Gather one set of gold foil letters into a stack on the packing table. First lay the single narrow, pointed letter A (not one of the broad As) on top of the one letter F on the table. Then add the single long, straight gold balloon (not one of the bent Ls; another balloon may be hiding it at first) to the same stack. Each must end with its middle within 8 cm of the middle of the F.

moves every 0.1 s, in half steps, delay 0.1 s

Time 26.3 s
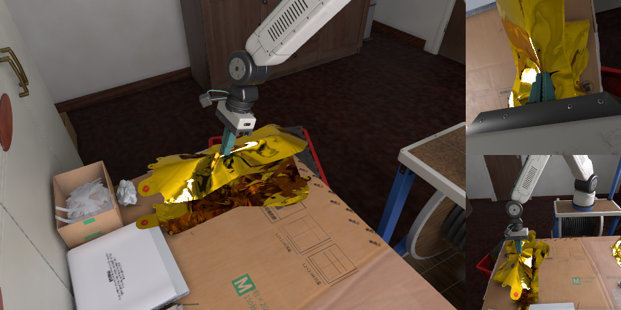C541 R485645421469594484454500589002

R504584508
R506576502
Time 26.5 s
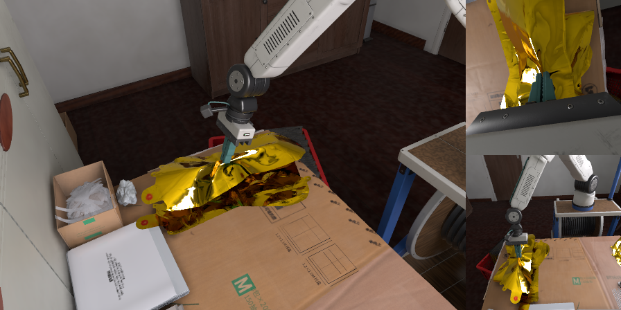C541 R485657422469594484454500589002

R506566502499500502500
R504548501
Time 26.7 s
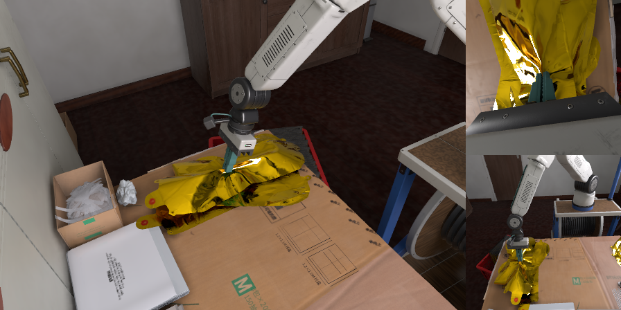C541 R485663422468593484454500589002

R502532501
R500518500
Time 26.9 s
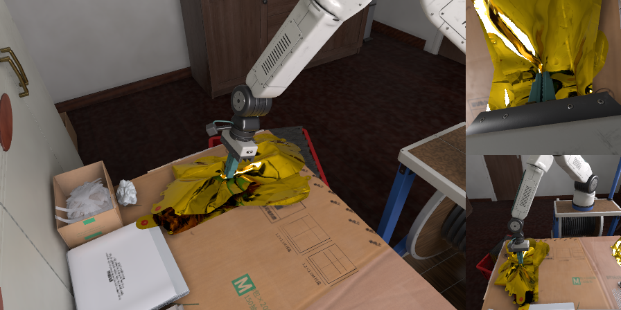C541 R486668422468593483454500589002

R500512500
R500506500
